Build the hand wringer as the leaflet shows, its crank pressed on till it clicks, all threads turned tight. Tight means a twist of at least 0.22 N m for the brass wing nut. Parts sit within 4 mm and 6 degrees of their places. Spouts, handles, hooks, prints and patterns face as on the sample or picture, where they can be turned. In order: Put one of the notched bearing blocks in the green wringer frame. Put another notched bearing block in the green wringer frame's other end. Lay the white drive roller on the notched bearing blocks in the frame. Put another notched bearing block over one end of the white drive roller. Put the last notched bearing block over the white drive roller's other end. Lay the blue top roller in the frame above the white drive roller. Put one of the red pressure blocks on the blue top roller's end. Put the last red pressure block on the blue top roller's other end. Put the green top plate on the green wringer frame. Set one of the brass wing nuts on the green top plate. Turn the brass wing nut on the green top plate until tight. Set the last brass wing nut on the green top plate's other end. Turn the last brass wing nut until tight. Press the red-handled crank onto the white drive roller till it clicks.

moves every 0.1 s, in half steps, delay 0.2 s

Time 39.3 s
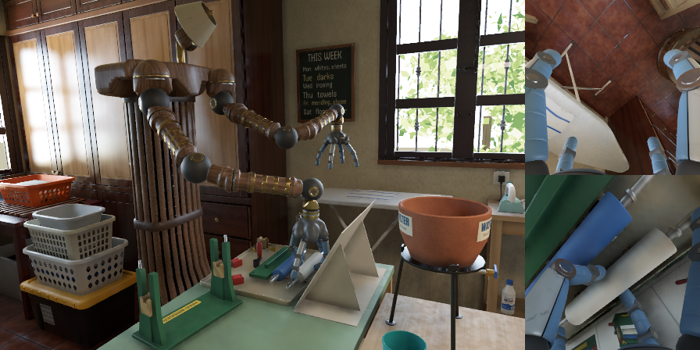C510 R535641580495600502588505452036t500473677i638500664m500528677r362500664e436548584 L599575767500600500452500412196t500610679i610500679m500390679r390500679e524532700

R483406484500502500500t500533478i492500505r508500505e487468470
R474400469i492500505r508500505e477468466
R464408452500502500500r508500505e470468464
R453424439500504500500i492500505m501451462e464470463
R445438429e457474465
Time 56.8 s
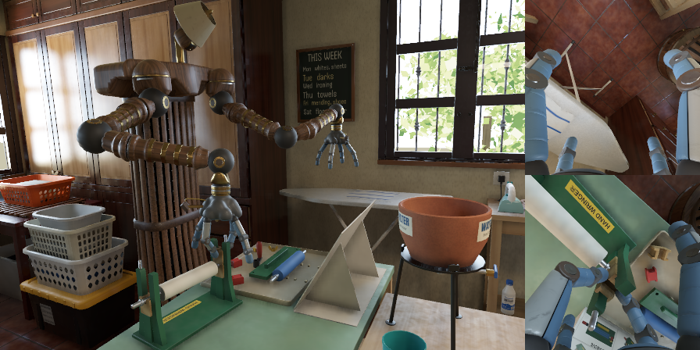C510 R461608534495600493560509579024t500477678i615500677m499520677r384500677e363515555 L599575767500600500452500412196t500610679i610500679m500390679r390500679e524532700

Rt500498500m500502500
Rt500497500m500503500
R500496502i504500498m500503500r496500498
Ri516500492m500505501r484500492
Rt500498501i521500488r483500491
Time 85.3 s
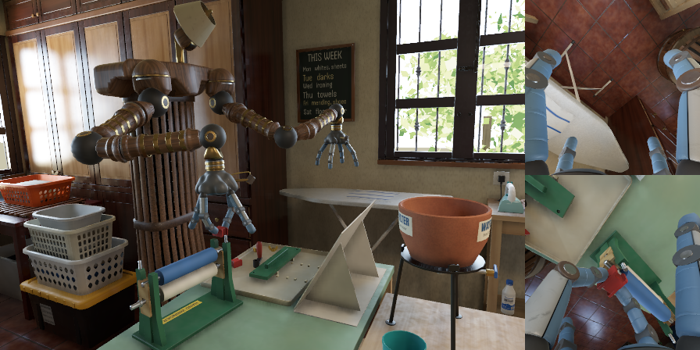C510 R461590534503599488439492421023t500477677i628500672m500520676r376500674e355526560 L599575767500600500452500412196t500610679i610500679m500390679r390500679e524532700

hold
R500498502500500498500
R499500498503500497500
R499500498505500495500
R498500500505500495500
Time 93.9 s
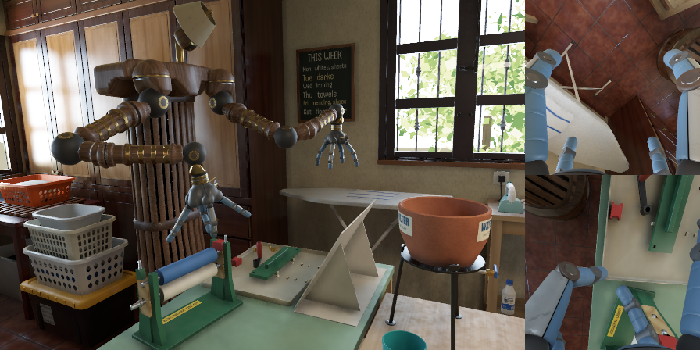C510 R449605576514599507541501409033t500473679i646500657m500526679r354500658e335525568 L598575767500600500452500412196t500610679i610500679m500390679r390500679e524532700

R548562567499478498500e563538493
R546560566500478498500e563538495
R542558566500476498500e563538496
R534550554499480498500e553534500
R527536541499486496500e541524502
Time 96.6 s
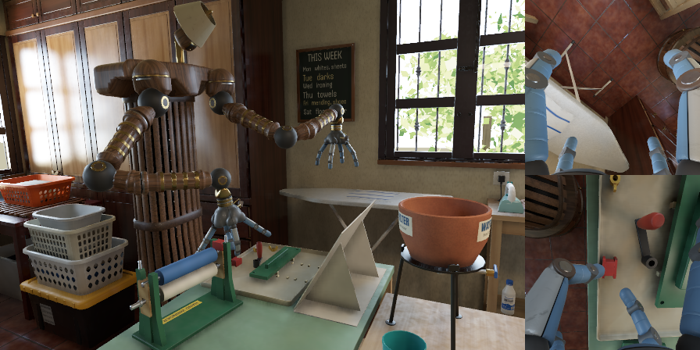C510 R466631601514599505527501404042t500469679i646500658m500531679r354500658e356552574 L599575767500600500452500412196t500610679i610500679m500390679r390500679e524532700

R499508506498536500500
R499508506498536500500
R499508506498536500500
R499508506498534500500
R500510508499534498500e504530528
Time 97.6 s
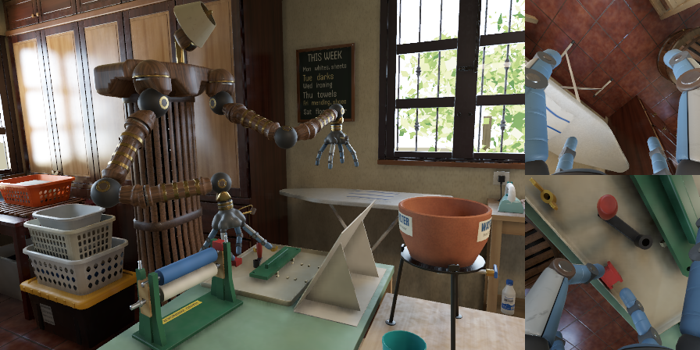C510 R466637603515599493460500408042t500469679i646500658m500531679r354500658e353570592 L599575767500600500452500412196t500610679i610500679m500390679r390500679e524532700

R499524504
R500520502500504500500
R498512501
hold
hold
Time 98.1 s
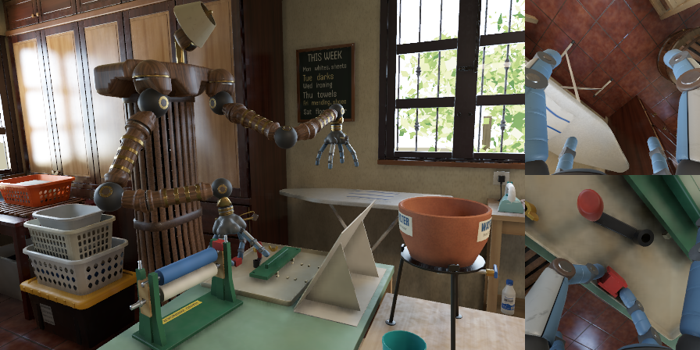C510 R467643603515598491449500414042t500469679i646500658m500531679r354500658e352574596 L599575767500600500452500412196t500610679i610500679m500390679r390500679e524532700

Rt500503500m500497500
Rt500508500m500492500
Rt500507500m500494500
Rt500504498i499500501m500493497r501500501
Rt500508496i496500504m500487494r504500504
Rt500510495i492500507m500484492r508500507
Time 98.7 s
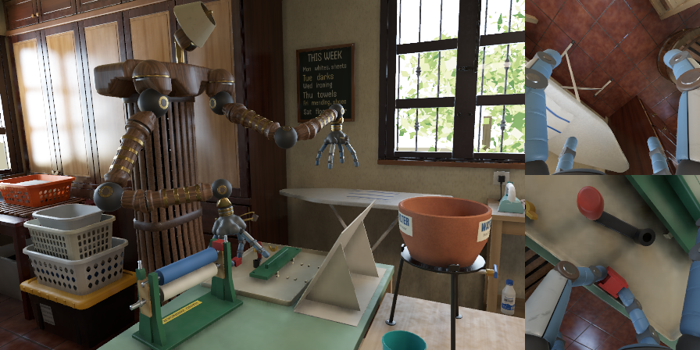C510 R466643603515598491450500414031t500476679i646500658m500526679r354500658e352574596 L599575767500600500452500412196t500610679i610500679m500390679r390500679e524532700

R500494500i491500507m500486494r509500507
R503480495500506500500t500510496i492500507r508500507
R507464487500514500500t500510495i492500506r508500506
R512454476500524500500i492500505m500486493r508500505e524508504
R516456469500530500500i492500505r508500505
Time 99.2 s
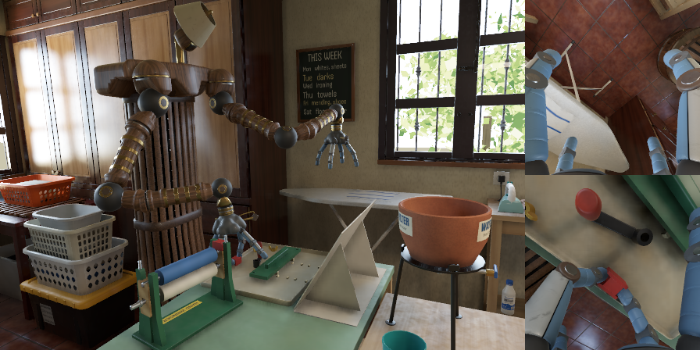C510 R467640602515599491447500415025t500478678i635500666m500522678r365500666e353575597 L599575767500600500452500412196t500610679i610500679m500390679r390500679e524532700

R518470467500532500500t500510495i494500504m500484492r506500504
R516492467498530500500i493500504r507500504
R512522476498522500500
R507546487498514500500
R501546496i497500501r503500501
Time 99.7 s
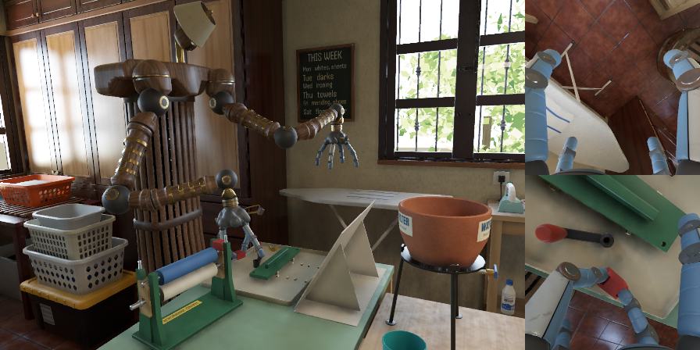C510 R471633594512599488428500431025t500478678i626500673m500522678r374500673e359578599 L599575767500600500452500412196t500610679i610500679m500390679r390500679e524532700

R498534500t500508496i498500501m500488494r502500501e501504502
R500516502t500503499i501500500m500496498r499500500e502500499
R500504502t500499500i502500499m500501500r498500499e504500499
Rt500499500m500501500e504500499
Rt500498500m500502500
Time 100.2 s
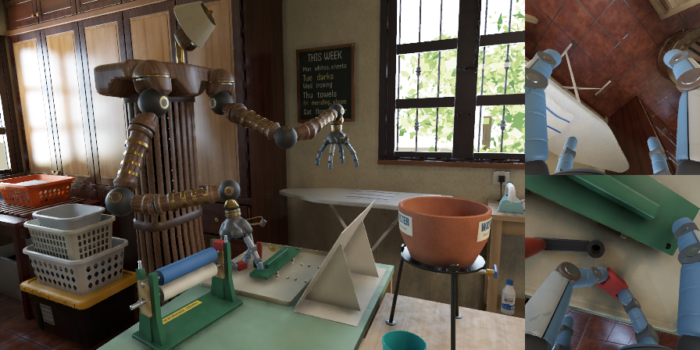C510 R472643592511598487423500436026t500477678i621500675m500523678r379500675e360580602 L599575767500600500452500412196t500610679i610500679m500390679r390500679e524532700

Rt500498500m500502500
Rt500495500i505500498m500505500r495500498
Rt500495500i514500491m500505500r486500491
R498500501t500496500i514500491r486500491
Ri513500490r487500490
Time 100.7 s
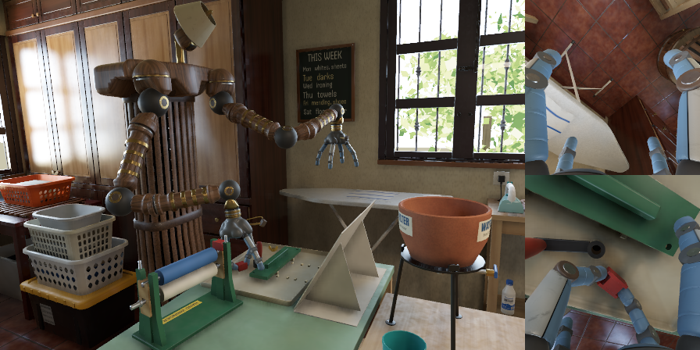C510 R472643592511598487424500436035t500473679i626500673m500527678r374500673e360580602 L599575767500600500452500412196t500610679i610500679m500390679r390500679e524532700

R498496501t500499500i512500490r488500490
R500484502500494502500m500501500
R500474502500486502500i508500493r492500493
R498474500499474504500i507500494r492500493
R498476500499466506500i503500497
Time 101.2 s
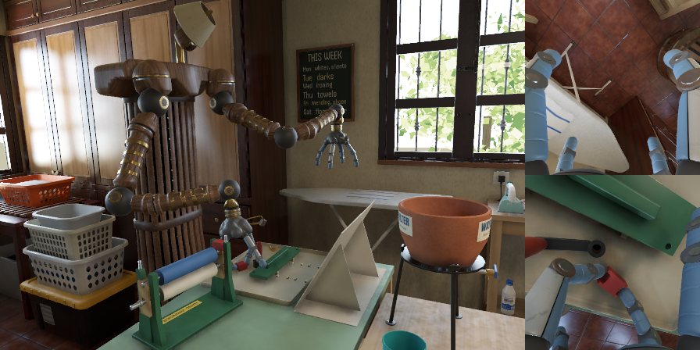C510 R472641593511599487426499433041t500470679i639500663m500530678r361500664e360579600 L599575767500600500452500412196t500610679i610500679m500390679r390500679e524532700

R500480500500464508500i503500497r496500497e516468452
R500484500500464508500
R500488500501462506500
R500488502501462506500
R498490501501464506500
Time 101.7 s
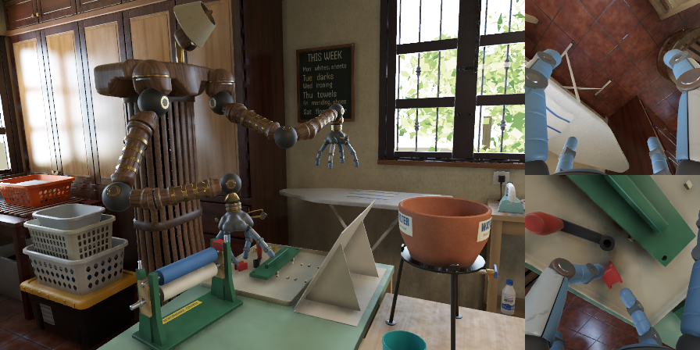C510 R472636592509599489448495415042t500470679i645500658m500531678r354500658e362573591 L599575767500600500452500412196t500610679i610500679m500390679r390500679e524532700

R500490502501464506500e515468462
R498492500501462504500e515466462
R500492500503462505500e514468466
R500492502503462505500e516470469
R500492502501462504500e517468471
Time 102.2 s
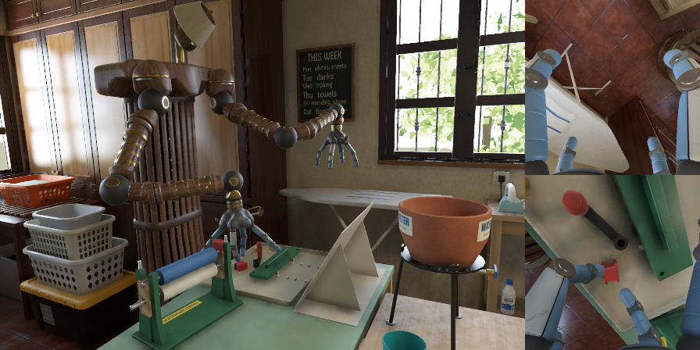C510 R472634592506599492482493402042t500470679i646500658m500531678r354500657e364564581 L599575767500600500452500412196t500610679i610500679m500390679r390500679e524532700

R498494501501464504500e517470473
R498494501503464505500
R500494502503462505500
R500494500501462504500
R500494500501464504500
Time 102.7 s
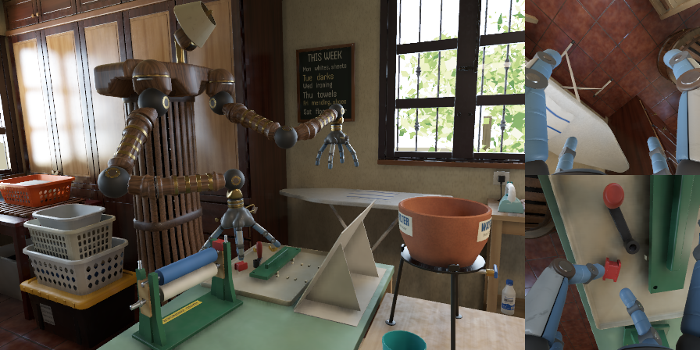C510 R472632592504600496522495402042t500470679i646500658m500531678r354500657e368554572 L599575767500600500452500412196t500610679i610500679m500390679r390500679e524532700

R500494502503464505500
R498496501503464503500e518468478
R498496501503464503500
R500494502503472503500
R500496500502482500500
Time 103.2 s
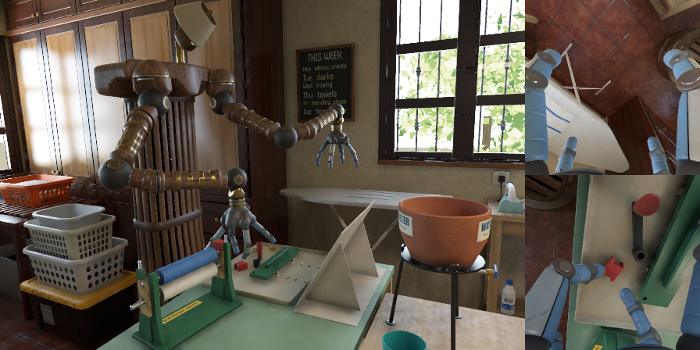C510 R472631592501600499554498416042t500470679i646500658m500531678r354500657e372546566 L599575767500600500452500412196t500610679i610500679m500390679r390500679e524532700

hold
R498498501500498500500
hold
R500498502
R500502502
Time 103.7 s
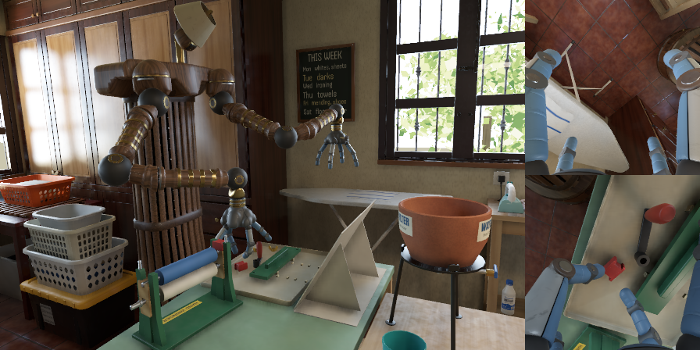C510 R472631592500600500564500423042t500470679i646500658m500531678r354500657e372544565 L599575767500600500452500412196t500610679i610500679m500390679r390500679e524532700

R500516502
R498532501
R497542503500498500500
R499542504t500502500m500498500
R500532502t500504500m500496500
R498522501t500504500
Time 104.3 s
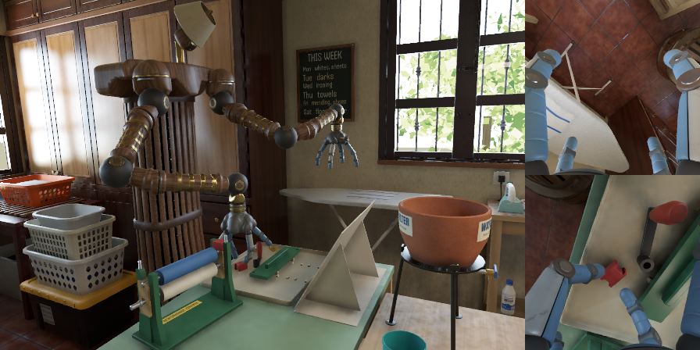C510 R472639592500600500565500424042t500470679i646500658m500531678r354500657e373548568 L599575767500600500452500412196t500610679i610500679m500390679r390500679e524532700

R498510501t500501500m500499500
Rt500503499i498500501m500495498r502500502
Rt500501500i501500500m500499500r500500501
R500498502t500504501m500496501
Rt500503501
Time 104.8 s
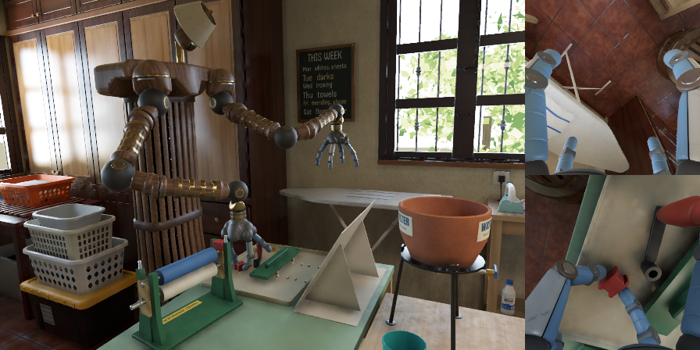C510 R472643592500600500565500424032t500474678i644500659m500526678r354500658e373549569 L599575767500600500452500412196t500610679i610500679m500390679r390500679e524532700

Rt500505500m500496500
Rt500505500m500494500
Rt500504498i498500502m500494497
Rt500508495i494500505m500487493r503500502
Rt500512493i493500506m500482489r507500506
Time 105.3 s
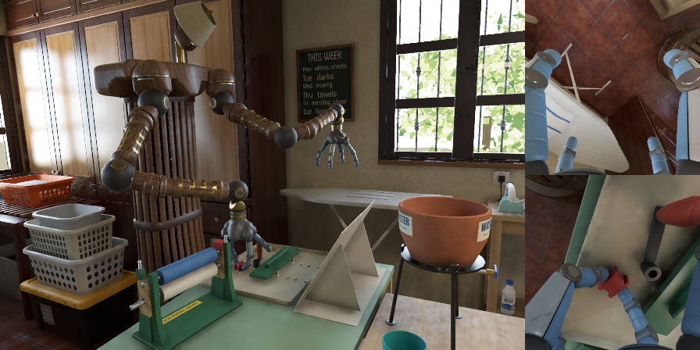C510 R472643592500600500565500424025t500479680i646500657m500523680r355500659e373549569 L599575767500600500452500412196t500610679i610500679m500390679r390500679e524532700

Rt500512493i492500506r510500508
R500486502i492500506r508500506
R500466502i492500506r507500505e507484489
R498438501t500512494i492500505m500484491r505500504e502472482
R496414499500502500500i492500505r505500503e499466479
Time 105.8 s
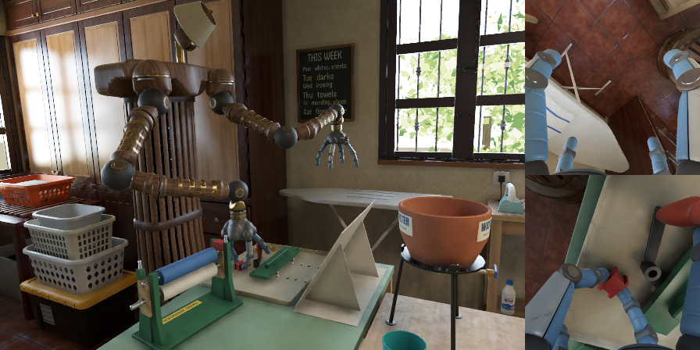C510 R472641592500600500565500424022t500479678i636500665m500521678r367500668e373548568 L599575767500600500452500412196t500610679i610500679m500390679r390500679e524532700

R493400496i492500505r503500502e497460477
R488396491500504500500i492500505e495458478
R483398484500508502500i491500505r496500498e488460481
R477400476500510502500i492500504e482458481
R465410465502516500500e468458486
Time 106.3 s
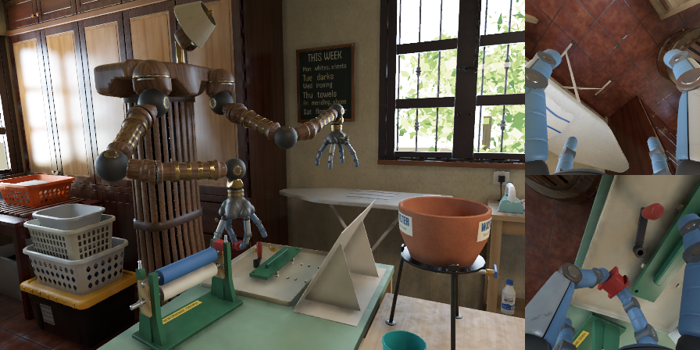C510 R470617590501600500563499422022t500479678i624500673m500521678r375500673e369537562 L599575767500600500452500412196t500610679i610500679m500390679r390500679e524532700

R452424450502522500500i496500502r500500499
R443444437500526500500i497500501r502500501
R437466427500528502500r504500502
R434478423500532502500r506500503e436482511
R437480419500532500500e437482514
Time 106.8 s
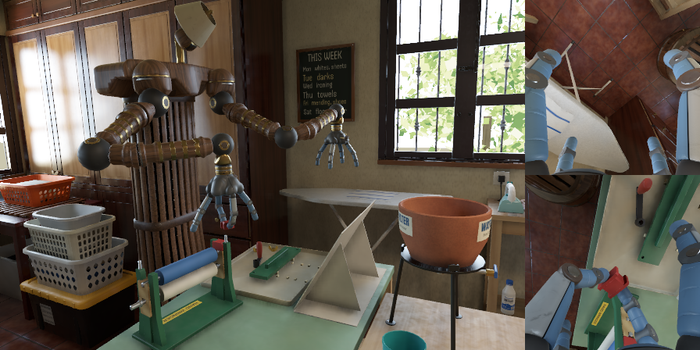C510 R461598579501600500549499413022t500479678i617500677m500521678r373500672e357530561 L599575767500600500452500412196t500610679i610500679m500390679r390500679e524532700

R440480418500532500500r505500502e447484514
R442480416500532502500r505500502e456486512
R446480415500532502500r505500502e465486510
R451478414498532500500e473486508
R452480410498532501500e481486504
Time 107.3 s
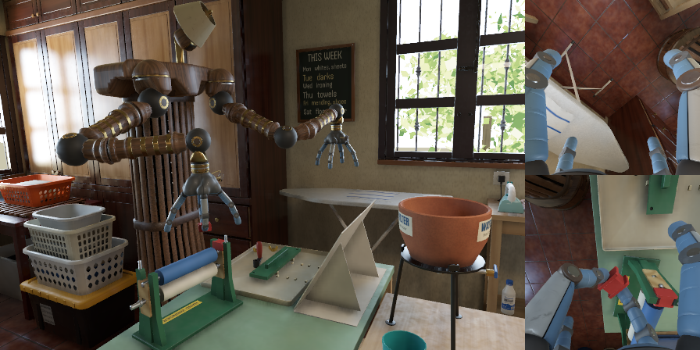C510 R442592554500600501518500402022t500479678i615500677m500521678r381500676e337525566 L598575767500600500452500412196t500610679i610500679m500390679r390500679e524532700

R454480409500532502500e490486500
R458478410500534500500e495484497
R462478409498534500500e502482492
R467478406498532501500e511484488
R469478404498530501500e520482484
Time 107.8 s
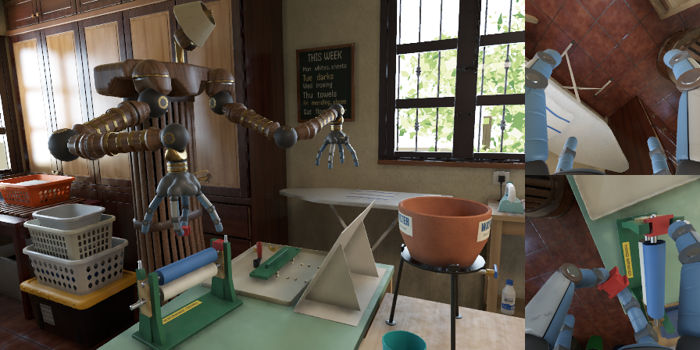C510 R431587531500600501490501400022t500479678i615500677m500521678r383500676e333521567 L599575767500600500452500412196t500610679i610500679m500390679r390500679e524532700

R474480403498532501500e525482483
R476480404498532500500e532480479
R480482403498532500500e541482477
R481486401496532501500e547480474
R485506410496528501500e551488477
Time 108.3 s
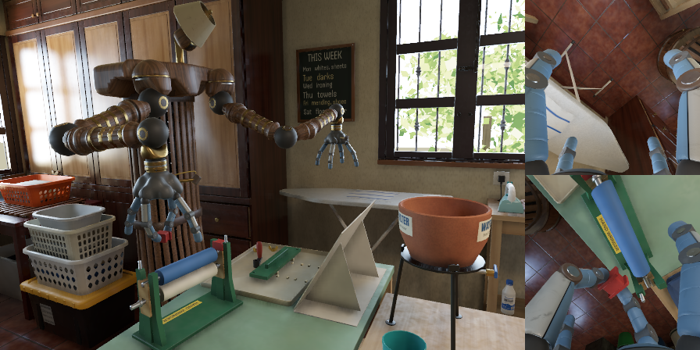C510 R423582501500600502458502409022t500479678i615500677m500521678r383500676e339516562 L599575767500600500452500412196t500610679i610500679m500390679r390500679e524532701

R487530425496524501500e552502482
R492546449498516501500e544512490
R495546476498508501500
R499532496
R499514504496500499500
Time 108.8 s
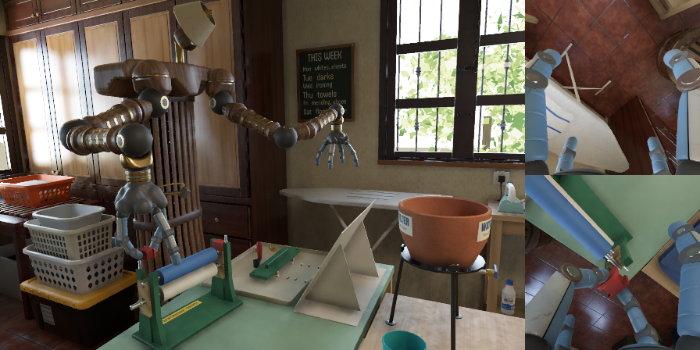C510 R419588480500600502439501421022t500479678i615500677m500521678r383500676e350516558 L599575767500600500452500412196t500610679i610500679m500390679r390500679e524532701

R499500504
hold
hold
hold
hold
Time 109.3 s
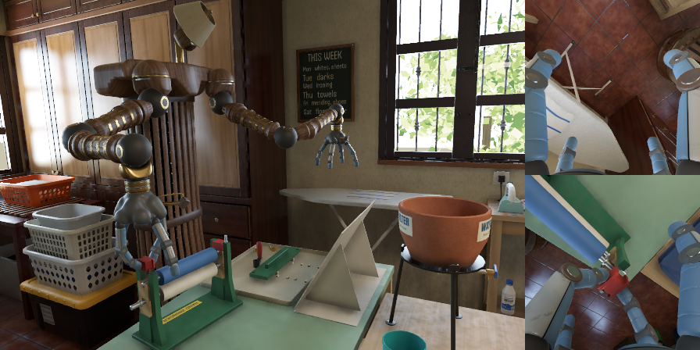C510 R419591480500600500438500421022t500479678i615500677m500521678r383500676e349517559 L598575767500600500452500412196t500610679i610500679m500390679r390500679e524532701

R501496504
hold
R501496504
hold
hold
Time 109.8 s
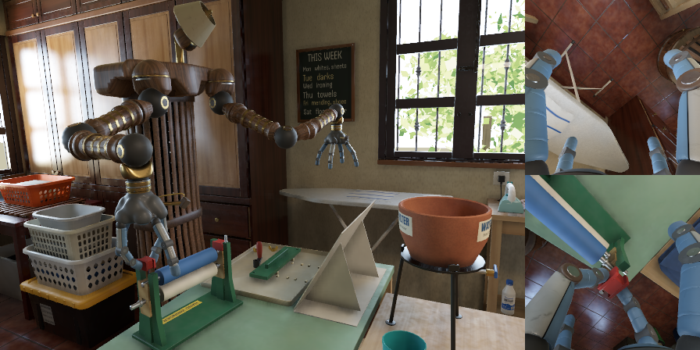C510 R419591480500600500439500421022t500479678i615500677m500521678r383500676e349517559 L598575767500600500452500412196t500610679i610500679m500390679r390500679e524532701

R497500503502500499500
R497502503505500497500
R497506503
R499512504
R499514504
R499512504
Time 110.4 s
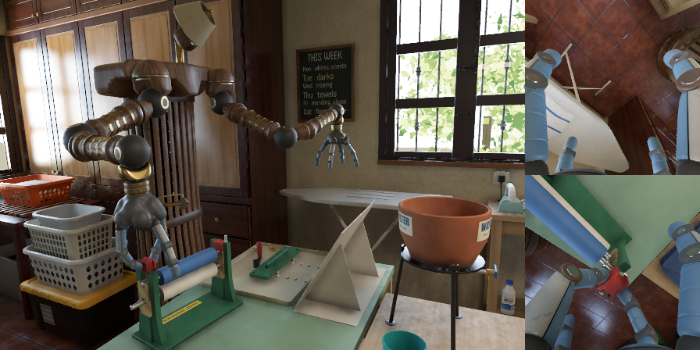C510 R419593480501600502439503421022t500479678i615500677m500521678r383500676e350518559 L599575767500600500452500412196t500610679i610500679m500390679r390500679e524532701

R499506504
hold
hold
hold
hold
hold
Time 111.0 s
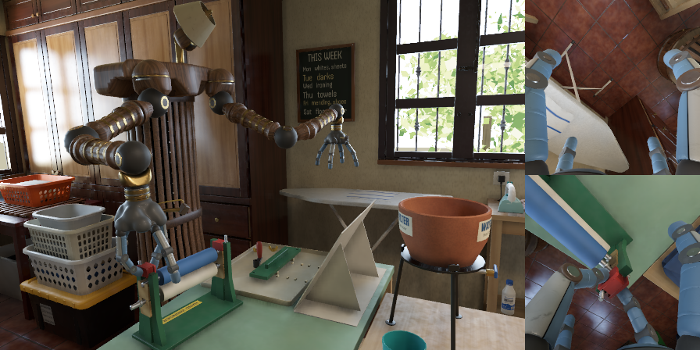C510 R419596480501600502439503421022t500479678i615500677m500521678r383500676e351520559 L599575767500600500452500412196t500610679i610500679m500390679r390500679e524532701

R498496501
hold
R499496504
hold
R499496504
R499502504m500484492r501500501
R499512504
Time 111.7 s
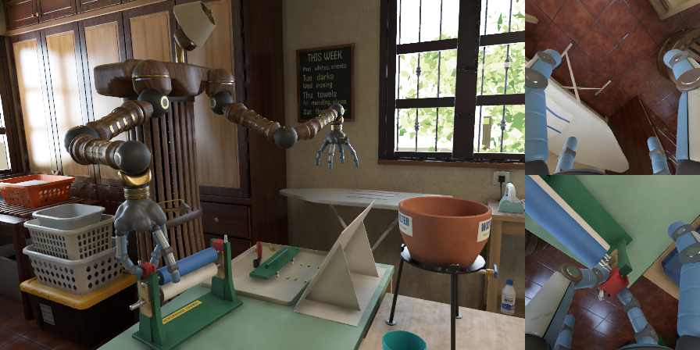C510 R419596480501600502439503421022t500479678i615500677m500521678r383500676e350520559 L599575767500600500452500412196t500610679i610500679m500390679r390500679e524532701

R499518504498500500500
R499516504
R499510504t500506497m500492496
Rt500499500m500499500
Rm500501500
